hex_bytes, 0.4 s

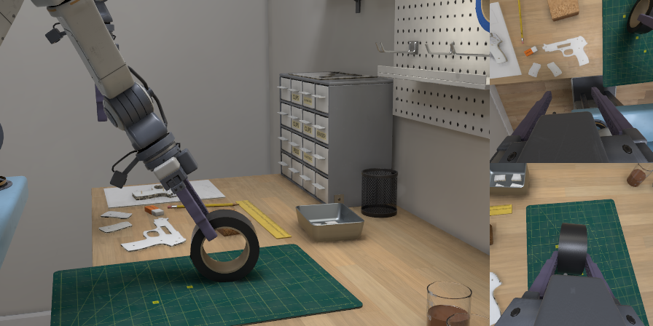R -68 317 1022, 51 86 2, 6 -1 -100, 48. L -288 144 1249, 0 100 0, 23 0 -97, 80. Camera 409, 0 20 98, 100 2 0

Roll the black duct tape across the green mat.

5AF7F27BE80286B8086FF7FF7FF800800800800000
